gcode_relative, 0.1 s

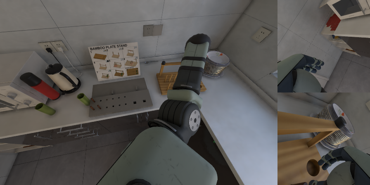R 143 -805 923, 0 1 -100, -37 -93 -1, 32, tips 13 17 105, 20 62 105, 6 62 105, -8 34 55. L 410 454 1155, 1 0 -100, -82 -58 -1, 81, tips 13 10 103, 18 -89 104, 3 -89 105, -11 -90 102. Base. Head -48 56. Camera 100 -55 1501, 37 -41 -83, -74 -67 0

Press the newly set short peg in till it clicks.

T1 G91 G1 X0.0 Y0.0 Z0.0 A0.0 B0.0 C0.0 S32.3
